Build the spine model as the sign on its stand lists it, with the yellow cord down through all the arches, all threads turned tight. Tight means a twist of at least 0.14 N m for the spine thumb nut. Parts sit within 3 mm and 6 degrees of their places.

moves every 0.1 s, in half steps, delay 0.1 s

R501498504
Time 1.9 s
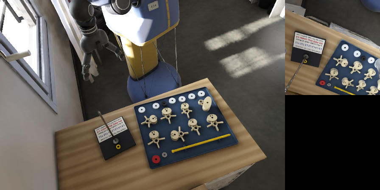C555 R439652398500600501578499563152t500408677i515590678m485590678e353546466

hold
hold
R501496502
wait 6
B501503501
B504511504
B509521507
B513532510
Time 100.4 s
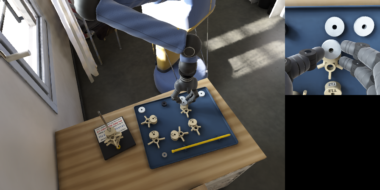C555 R530722394501600498598500518035t500470677i515528678m485527678e436596435

R496498507472500495500
R496502507467500493500
R496504507467500493500
R498504507474500495500
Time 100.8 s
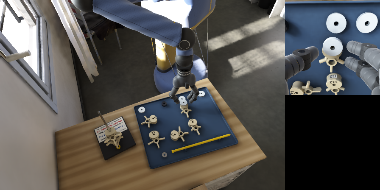C555 R530722395504597477598500518046t500465676i515533678m485533678e432590442

R499502504482500497500
R499498504491500498500
hold
hold
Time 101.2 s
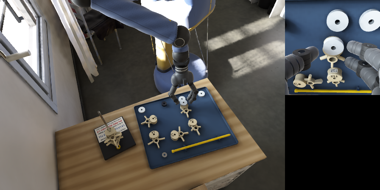C555 R529723395506594467598500518046t500465676i515533678m485533678e431589443

R501498502
R501500502
R501506502
R501514502
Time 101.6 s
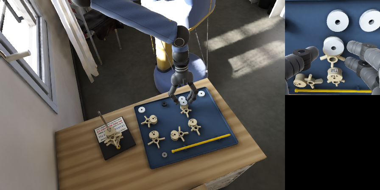C555 R529723395506594467598500518046t500465676i515533678m485533678e431589443

R501518502
R501514504
R501506504
hold
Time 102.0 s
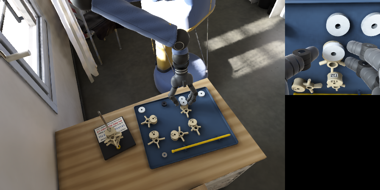C555 R529727395506594467598500518046t500465676i515533678m485533678e432592441

hold
Rt500504500i500496500m500495500
Rt500505500i500495500
Ri500495500m500495500
Rt500505500i500495500m500495500
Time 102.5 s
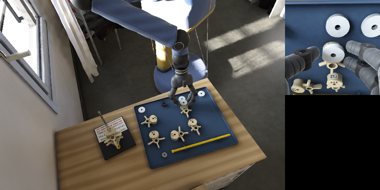C555 R529727395506594467598500518038t500469676i515530678m485529678e432592441

Rt500505500i500495500m500495500
Rt500505500i500495500m500495500
Rt500505500i500495500m500495500
Rt500499500i500500499m500494500
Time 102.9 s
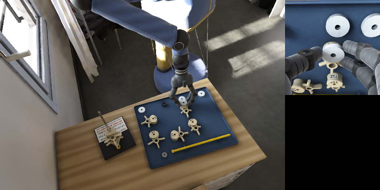C555 R529727395506594467598500518030t500473677i515526678m485525679e432591441

Rt500503499i500497499m500497499
R501498502t500509497i500493498m500493498
Rt500512496i500492498m500493497
Ri500492498
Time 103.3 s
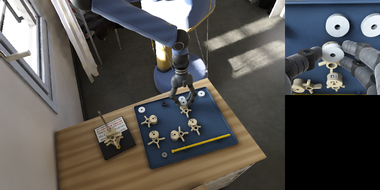C555 R529727395506594467598500518027t500474677i515524678m485523678e432592441

Rt500511497i500492498m500492498
Ri500491498
Rm500492498
Rt500511496i500491497m500491497
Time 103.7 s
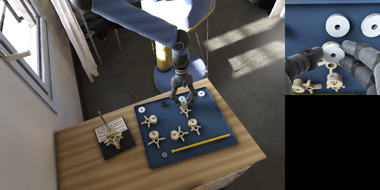C555 R529727395506594467598500518027t500475676i515524678m485523678e432592441

Rt500512496
R501494502i500490497
R501476502m500491497
R498454501t500513496
R488424495m500490497
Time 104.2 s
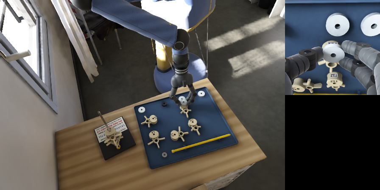C555 R529724395506594467598500518026t500475676i515524678m485523678e431588444

R473404487
R453400472i500489497
R434408456t500514495m500489496
R422416449500502500500
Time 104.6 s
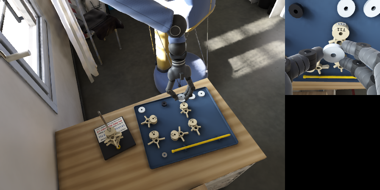C555 R521705390506594466598500518026t500475676i515524678m485523678e426573460

R419418448
R419418448500502500500
R419418448
R421418447498502501500
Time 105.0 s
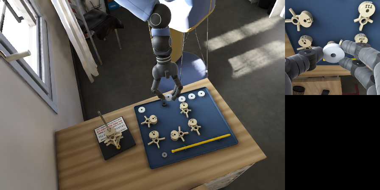C555 R503687377506594467599499517026t500475676i515524678m485523678e422565476

R421418447498504501500e500472537
R422420449
R422420449501502502500
R421420447
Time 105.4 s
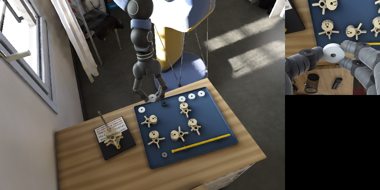C555 R486670365506594466599499515026t500475676i515524678m485523678e423559484

R419418448498504501500
R419420448
R417426448
R409442448499502502500
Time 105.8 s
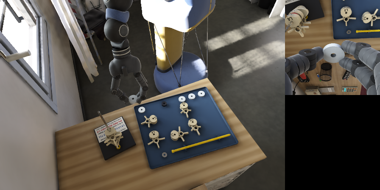C555 R467653353506594466599499514026t500475676i515524678m485523678e425554486

R403462450499504502500
R407486455e510506475
R416506465
R438512480
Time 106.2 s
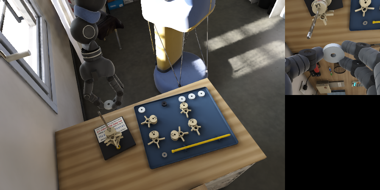C555 R446647342505594467599499512026t500475676i515524678m485523678e427554483

R462510490
R485504498
hold
hold
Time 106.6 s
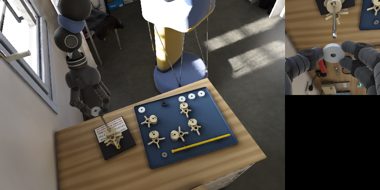C555 R439649340505594466599500512026t500475676i515524678m485523678e427556482

R502498501500502500500
hold
R501498502
R499498504
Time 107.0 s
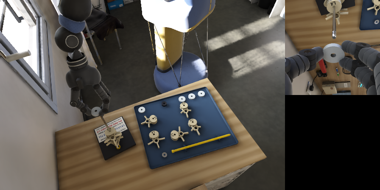C555 R439649340504594466599500511026t500475676i515524678m485523678e427556482

R500504515504500501500
R500512523508500500500
R499518519508500500500
R501520510
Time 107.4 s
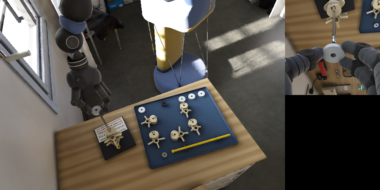C555 R439652343504595470599499511026t500475676i515524678m485523678e427555481

R502516506
R501510504
R501504502
hold
